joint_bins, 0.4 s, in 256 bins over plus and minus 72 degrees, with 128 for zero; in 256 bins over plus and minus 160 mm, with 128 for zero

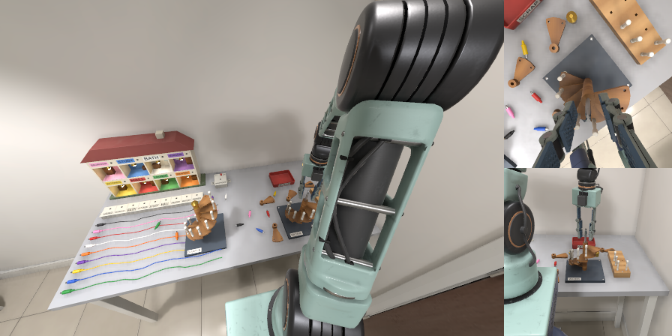R joints 22 17 -7 119 3 44 -6, 387 -195 189, 0 0 -100, -42 -91 0, 36. Torso joints 386. Base. Camera 2 118 729, 73 -15 -67, -21 -98 0

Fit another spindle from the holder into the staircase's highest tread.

128 120 127 121 127 144 129 67 128 128 128 128
